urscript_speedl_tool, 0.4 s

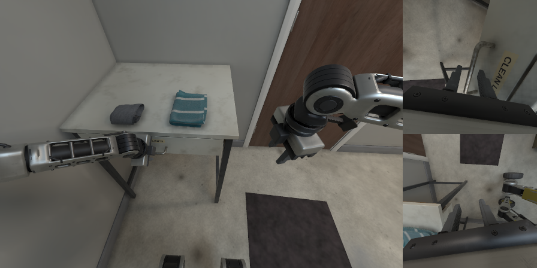R 202 351 245, 2 99 13, 17 13 -98, 40. L -212 556 380, 3 88 47, 5 -47 88, 35. Base. Head 3 49. Camera 587, 0 75 66, 100 0 0

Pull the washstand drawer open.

speedl(in_tool([0.000, 0.000, 0.000, 0.00, 0.00, 0.00]), a=5) # right
rq_move(163) # right
speedl(in_tool([0.001, 0.000, 0.001, 0.00, 0.00, 0.00]), a=5) # left
rq_move(255) # left
set_base([0.000, 0.000, 0.000])
set_head([0.00, 0.00])
